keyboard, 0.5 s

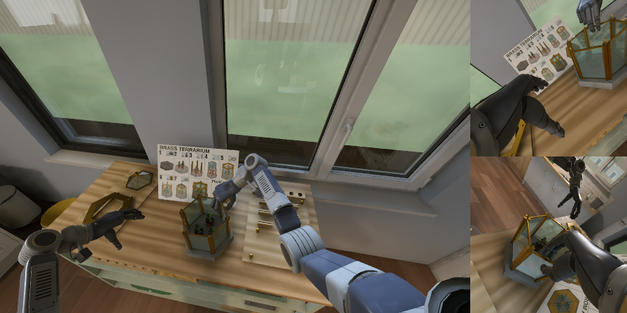R -48 632 400, -12 99 -8, -93 -14 -34, 19, tips 15 29 124, 24 63 125, 6 64 125, -10 41 59, -22 40 54. L -391 640 312, 23 96 15, -40 24 -89, 96, tips 15 12 123, 21 -106 124, 4 -106 125, -13 -107 122, -28 -104 102. Base. Camera 802, 0 65 76, 100 0 0

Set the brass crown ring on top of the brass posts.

R> a10 r49 s3 k1 e7 l1 ring 0 0 1 little -1 0 1 L> a3 f36 w26 k11 q12 l8
